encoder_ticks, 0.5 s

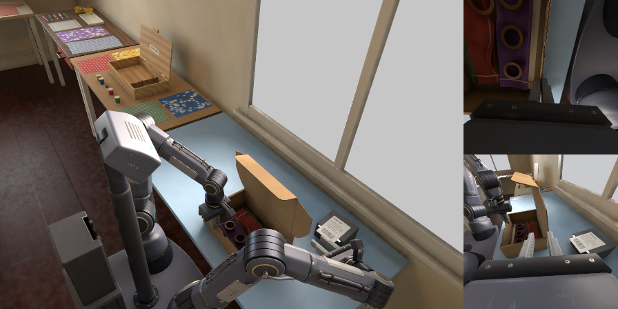R joints 4 21 -40 82 59 109 -121, 444 -297 224, 18 93 -31, 98 -19 0, 26. L joints -25 15 20 119 -21 63 -33, 287 44 70, 0 0 -100, -100 2 0, 3. Torso joints 344. Base. Camera -166 -624 1070, 48 61 -63, 81 -59 3
2095,2288,1592,2980,2723,3284,668,26,1767,2215,2280,3407,1804,2768,1669,3,344,0,0,2048

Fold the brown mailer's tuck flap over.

2095,2288,1592,2980,2723,3284,669,26,1782,2195,2274,3419,1808,2769,1646,4,344,0,0,2048
